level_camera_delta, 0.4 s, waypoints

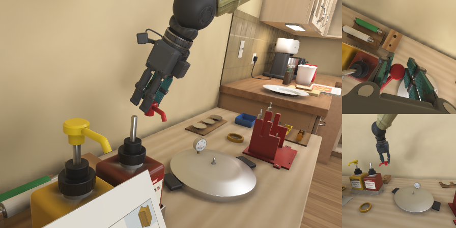R -42 157 563, -36 91 19, 45 0 89, 36. Camera 418, 4 32 95, 99 -11 0

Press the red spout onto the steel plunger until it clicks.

R507437384499456500464
